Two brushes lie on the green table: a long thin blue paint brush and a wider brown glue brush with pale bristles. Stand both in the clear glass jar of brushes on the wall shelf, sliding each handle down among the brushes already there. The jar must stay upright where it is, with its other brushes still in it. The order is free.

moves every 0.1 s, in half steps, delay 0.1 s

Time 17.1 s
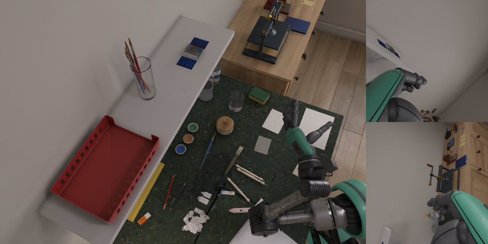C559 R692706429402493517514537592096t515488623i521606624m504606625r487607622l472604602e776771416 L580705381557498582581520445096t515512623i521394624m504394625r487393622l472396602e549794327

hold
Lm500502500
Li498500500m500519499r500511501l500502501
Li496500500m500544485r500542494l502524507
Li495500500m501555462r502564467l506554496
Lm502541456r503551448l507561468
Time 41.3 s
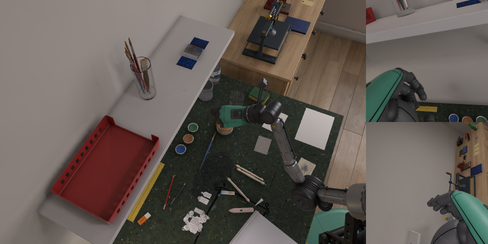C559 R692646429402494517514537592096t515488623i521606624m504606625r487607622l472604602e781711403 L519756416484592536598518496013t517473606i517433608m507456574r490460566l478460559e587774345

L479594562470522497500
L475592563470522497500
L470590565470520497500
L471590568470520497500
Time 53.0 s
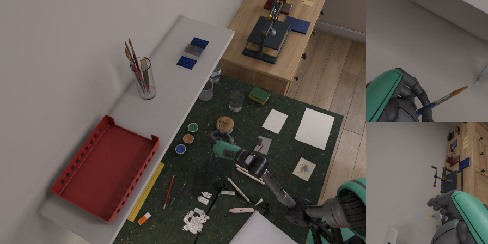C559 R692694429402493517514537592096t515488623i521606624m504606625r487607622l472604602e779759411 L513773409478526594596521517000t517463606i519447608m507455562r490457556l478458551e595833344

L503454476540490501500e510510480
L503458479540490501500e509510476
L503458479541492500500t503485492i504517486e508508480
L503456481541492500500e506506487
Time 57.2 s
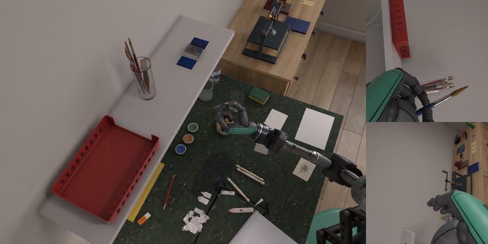C559 R692659429402494517514537592096t515488623i521606624m504606625r487607622l472604602e781724404 L515704394459442570589490545000t517463606i519447608m507455562r490457556l478458551e622784369

L497478492
L492456485499500499500e468488509
L488432478497500497500e436486504
L482414473494502497500e409484496
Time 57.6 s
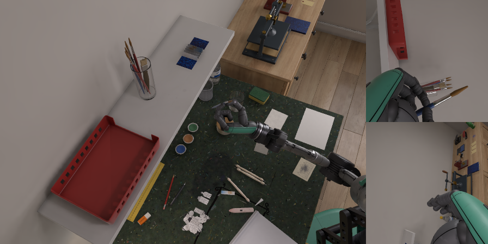C559 R692658429402494517514537592096t515488623i521606624m504606625r487607622l472604602e781724404 L514698393458442570589490545000t517463606i519447608m507455562r490457556l478458551e616782370

L473402470494502497500e383476488
L463396472494500497500e366464478
L450398481494500497500e369448475
L437402489494500497500e388426487
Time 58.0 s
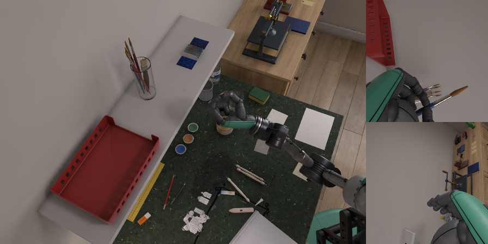C559 R692659429402494517514537592096t515488623i521606624m504606625r487607622l472604602e781724404 L506677387457446573589490545000t517463606i519447608m507455562r490457556l478458551e591775366

L426410501494500497500e411412497
L420418508494500497500
L414422514494502497500t502486494
L411424514494502497500
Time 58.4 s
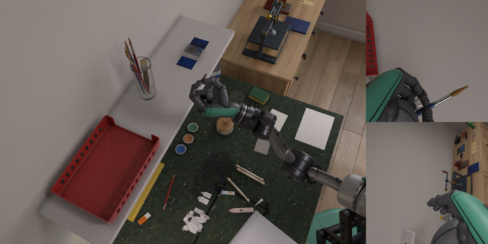C559 R692658429402494517514537592096t515488623i521606624m504606625r487607622l472604602e781724404 L490659387457450575589490545000t517463606i519447608m507455562r490457556l478458551e575756365

L410426515494500497500
L412426517494500497500
L415428519494500497500
L417434522496500499500
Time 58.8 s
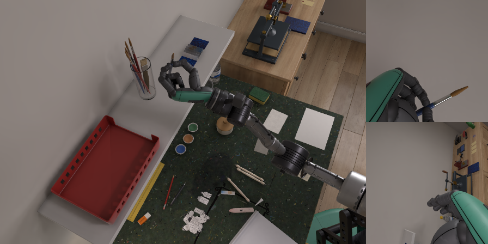C559 R692658429402494517514537592096t515488623i521606624m504606625r487607622l472604602e781724404 L471645390456454577589490545000t517463606i519447608m507455562r490457556l478458551e566733361

L431452531496500499500
L444470541
L461492548
L474508552
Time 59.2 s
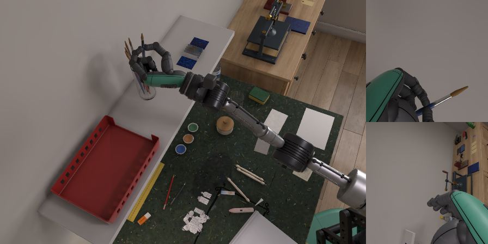C559 R692658429402494517514537592096t515488623i521606624m504606625r487607622l472604602e781724404 L459638395455456578589490545000t517463606i519447608m507455562r490457556l478458551e565713355

L485524546497500500500
L490534534496500499500
L493542523
L494544519497500497500
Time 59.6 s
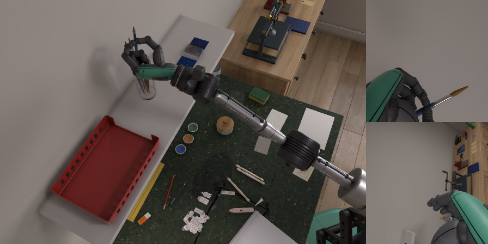C559 R692658429402494517514537592096t515488623i521606624m504606625r487607622l472604602e781724404 L456644403455457579589490545000t517463606i519447608m507455562r490457556l478458551e565712355

L494544519496500496500i505517484
L491546522493500496500
L488548525487500494500
L486550528484500491500
